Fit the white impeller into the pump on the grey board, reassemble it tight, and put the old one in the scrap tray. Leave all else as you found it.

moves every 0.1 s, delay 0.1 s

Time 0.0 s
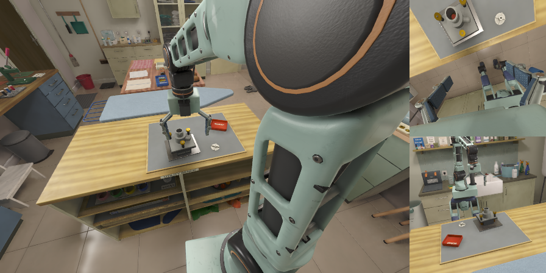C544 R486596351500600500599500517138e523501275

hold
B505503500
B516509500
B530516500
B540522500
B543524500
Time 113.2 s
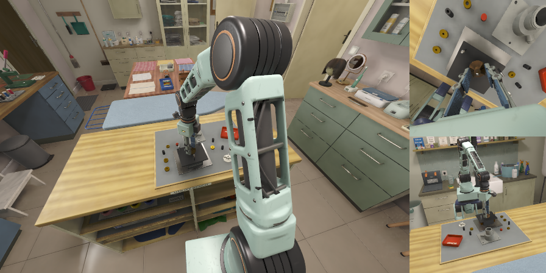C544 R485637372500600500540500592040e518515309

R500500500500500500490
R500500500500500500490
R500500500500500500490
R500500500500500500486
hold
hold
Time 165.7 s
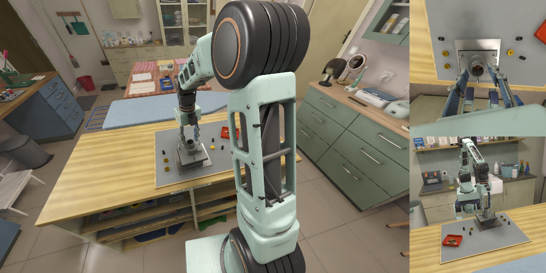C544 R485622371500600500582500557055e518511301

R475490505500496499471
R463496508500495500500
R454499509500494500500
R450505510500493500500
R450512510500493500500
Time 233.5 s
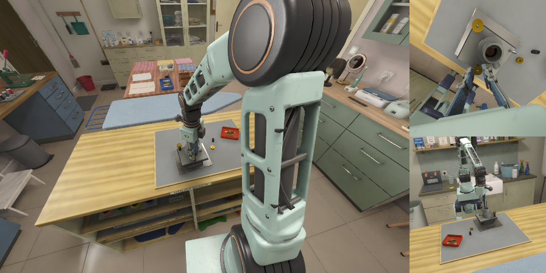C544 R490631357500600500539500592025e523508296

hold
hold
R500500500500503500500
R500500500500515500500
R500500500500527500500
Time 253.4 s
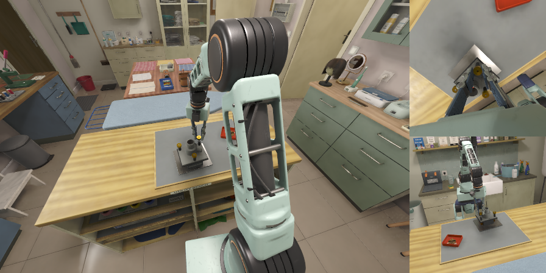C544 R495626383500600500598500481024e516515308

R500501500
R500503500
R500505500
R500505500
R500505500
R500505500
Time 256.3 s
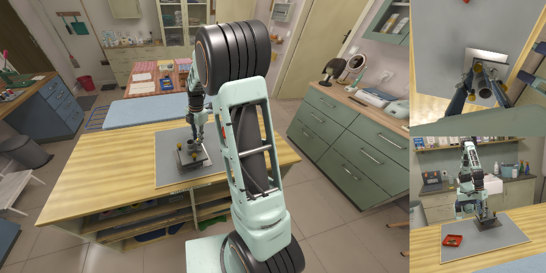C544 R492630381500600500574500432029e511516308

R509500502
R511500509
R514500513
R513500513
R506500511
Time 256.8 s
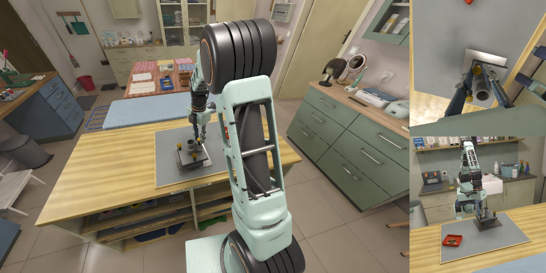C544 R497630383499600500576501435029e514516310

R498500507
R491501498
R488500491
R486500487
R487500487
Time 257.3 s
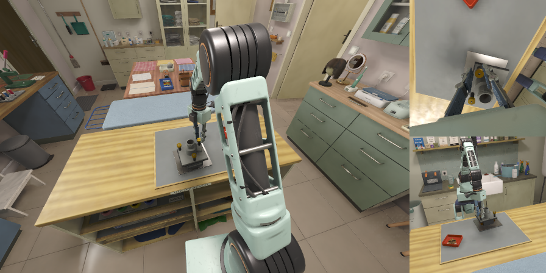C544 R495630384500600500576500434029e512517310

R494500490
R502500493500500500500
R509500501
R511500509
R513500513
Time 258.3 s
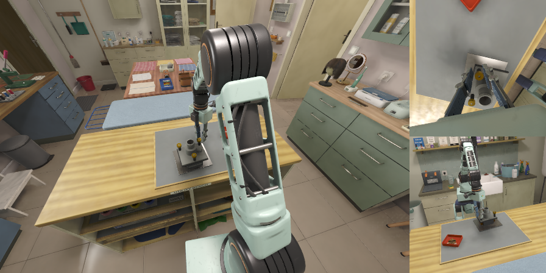C544 R497630386500600500576500434029e513517311

R486500487
R488500487
R494500489
R502500493
R508500502
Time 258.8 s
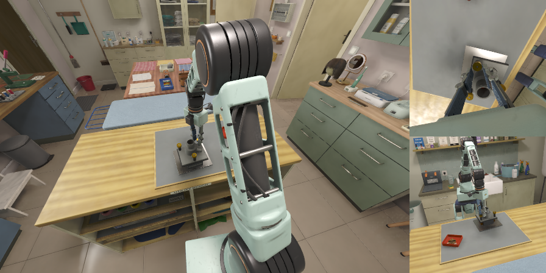C544 R492630380500600500576500435029e512515307

R511500509
R513501513
R513501513
R506500510
R498500507
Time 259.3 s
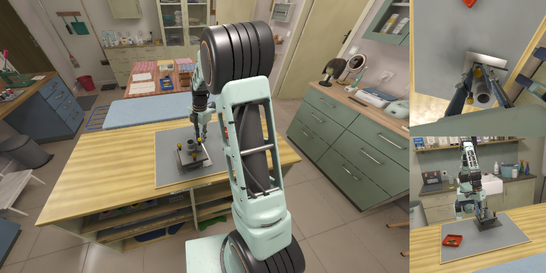C544 R498630385500600500576500434029e513517311

R490500499
R488500491
R486500487
R488500487
R494500489
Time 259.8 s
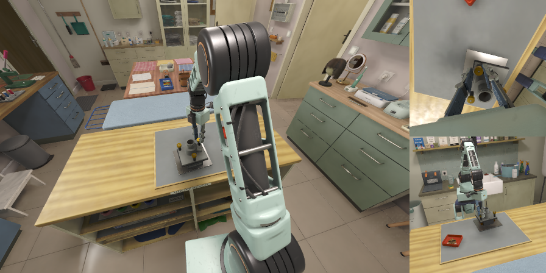C544 R494630383500600500576500434029e512516309

R501500493
R509500502
R512500509
R513501513
R513501513
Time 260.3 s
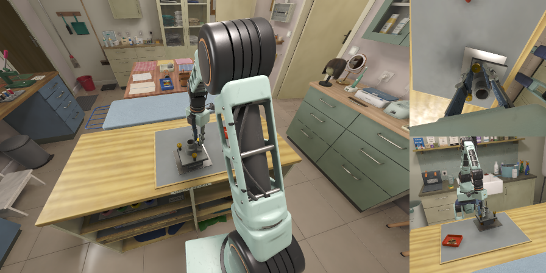C544 R495630381500600500576500435029e513515308

R506500510
R497500506
R490500498
R489500491
R487500488
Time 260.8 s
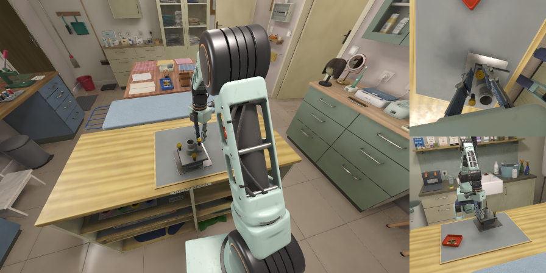C544 R496630385500600500576500435029e512517310

R487500488
R490500492
hold
hold
hold
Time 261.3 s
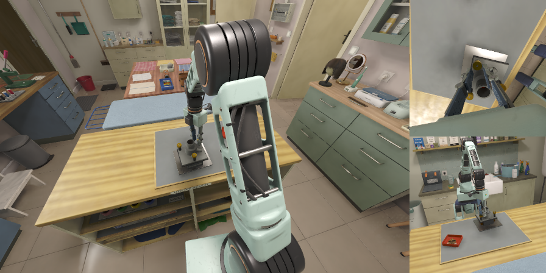C544 R492631380501600500575500434029e511516308

R502500498
R506500497
R510500502
R511500509
R514500513
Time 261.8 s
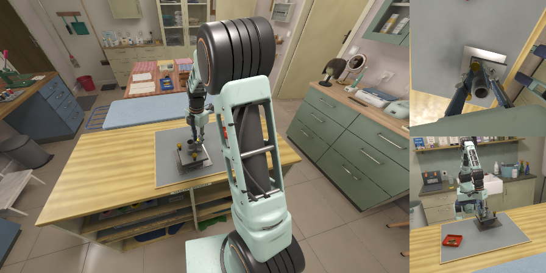C544 R494630380500600500576500435029e512515307

R513500513
R506500511
R498500507
R491501498
R489500491
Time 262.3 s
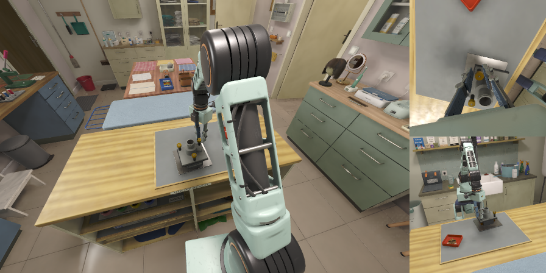C544 R497631386500600500575500434029e513517311

R487500487
R487500487
R494500489
R502500493
R509500502
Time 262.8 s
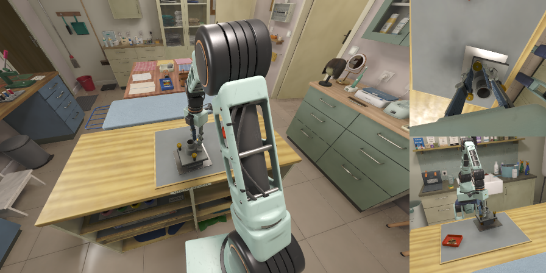C544 R493631380500600500576500435029e512515307

R511500509
R514500513
R513500513
R506500510
R498500507
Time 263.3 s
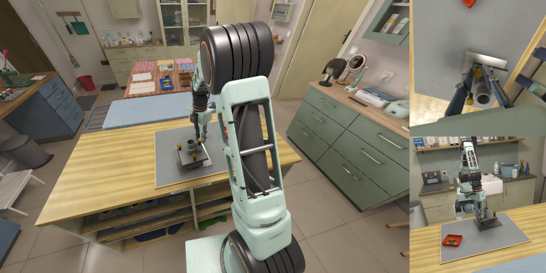C544 R497631384500600500576500435029e513517310

R491501499
R489500491
R486500487
R487500487
R496500491
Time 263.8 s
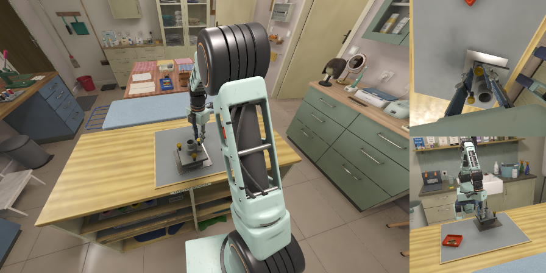C544 R494631383500600500576500434029e512516309

R504500496
R510500502
R509500507
R510500509
R509500509
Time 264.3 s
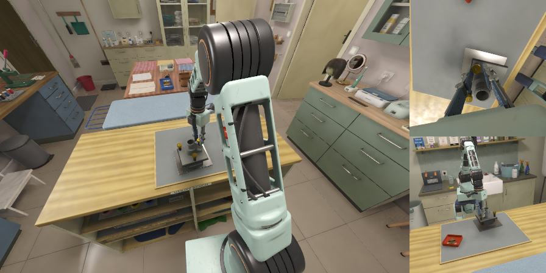C544 R495631382500600500576500435029e513516308

R503501507
R498500505
R493500500
R492500495
R491500492
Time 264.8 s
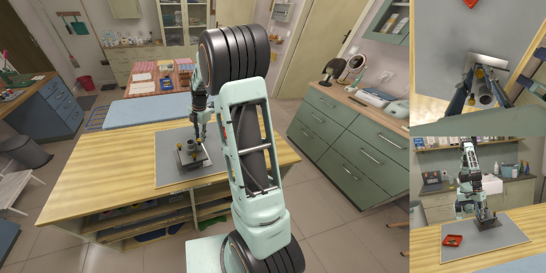C544 R495631384500600500576500435029e512517310

R491500491
R496500492
R502500494
R507500499
R508500505
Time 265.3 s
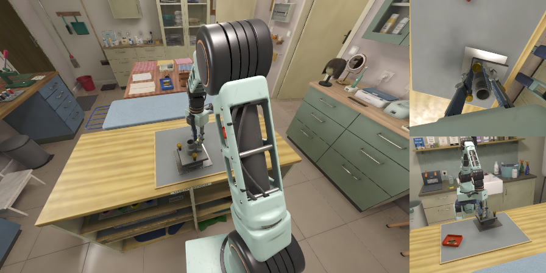C544 R494631381500600500576500435029e512515308

R506500507
R502500506500497500500
R499500503500478500500
R499500500500458499500
R501500500501449499500
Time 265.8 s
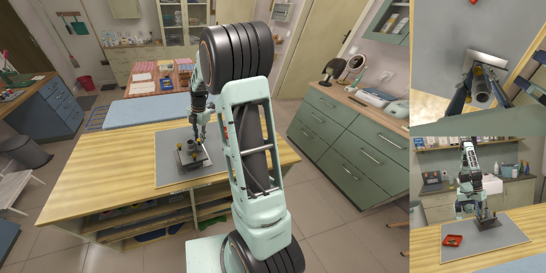C544 R495631383499600500584500446029e513516310

R500500500501451500500
R500500500500469500500
hold
hold
R500500500500500500500
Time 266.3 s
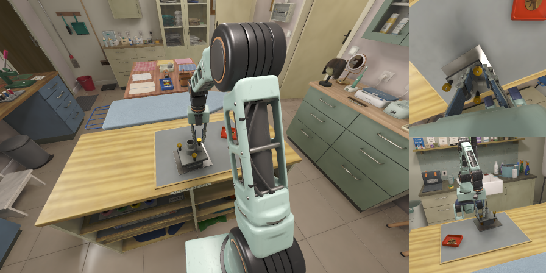C544 R495631383500600500600500509029e517516311

hold
R500500500500500500485
hold
hold
hold
hold
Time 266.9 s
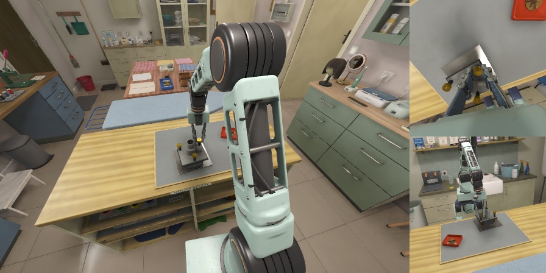C544 R495631383500600500600500509024e517516311

hold
R500500500500503500500
R500500500500514500500
R500500500500527500500
R500500500500533500500
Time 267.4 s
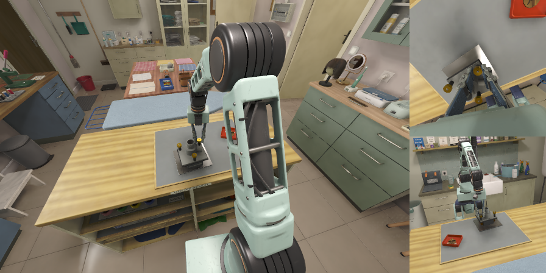C544 R495631383500600500600500495023e516516310

R500500500500532500500
R500500500500490500500
hold
hold
hold
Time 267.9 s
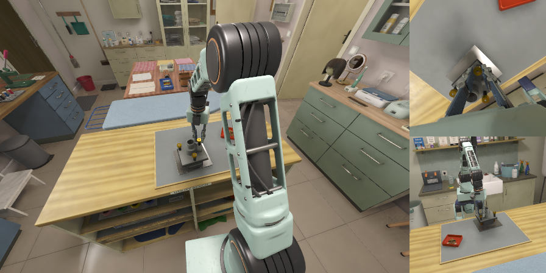C544 R495631383500600500599500484023e516516310

hold
R500500500500505500500
R500500500500511500500
R500500500500514500500
R500500500500514500500
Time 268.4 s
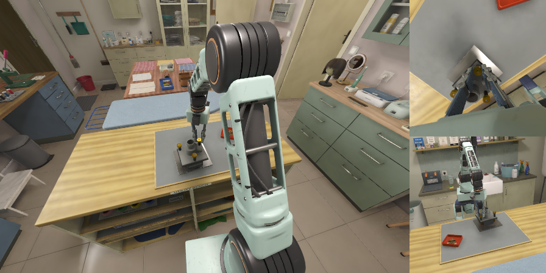C544 R495631383500600500597500478023e515516310

R500500500500509500500
hold
hold
R500500500500502500500
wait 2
R500500500500502500510
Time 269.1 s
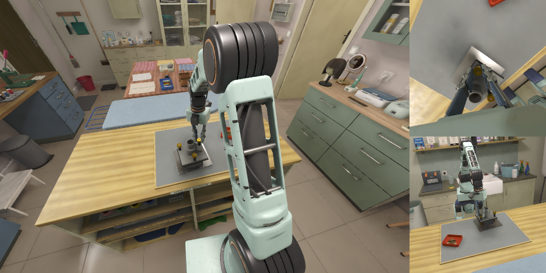C544 R495631383500600500594500466023e514516310

R500500500500501500505
R500500500500501500500
hold
hold
hold
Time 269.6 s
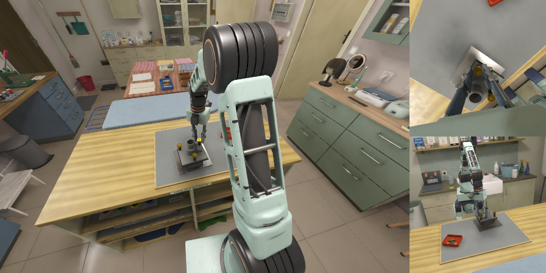C544 R495631383500600500594500465029e514516310

R500495500
R500489500
R500480500
R500471500
R500462499
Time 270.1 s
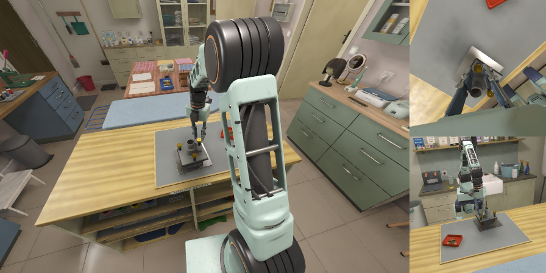C544 R495623383500600501594500465029e515514306

R501458496
R504464487
R507474476499500500532
R509483469
R510490466
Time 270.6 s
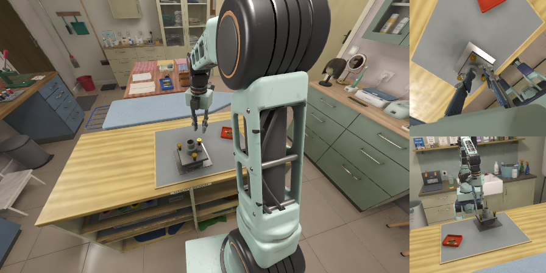C544 R497606375500600500594500465035e519508297

R510493469
R508494475
R505496483
R503498490
R501499496
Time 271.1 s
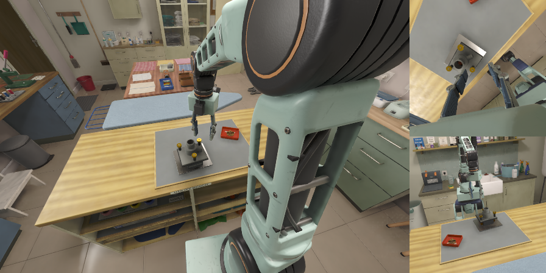C544 R501603362500600500594500465061e524503283

hold
R500500500
hold
hold
hold
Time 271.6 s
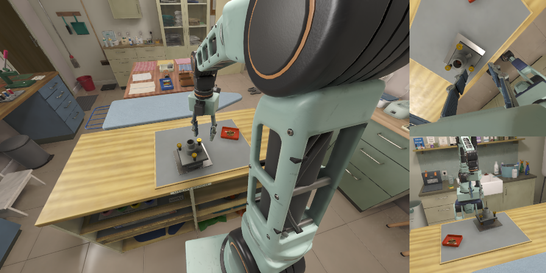C544 R502603361500600500594500465061e524503282

hold
hold
hold
hold
hold
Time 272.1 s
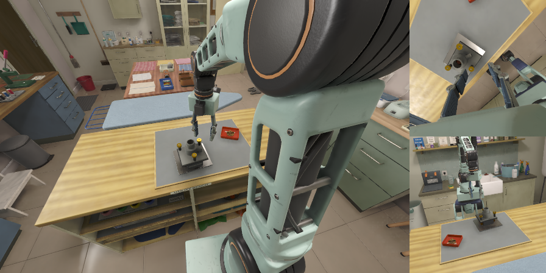C544 R502603361500600500594500465061e524503282

done
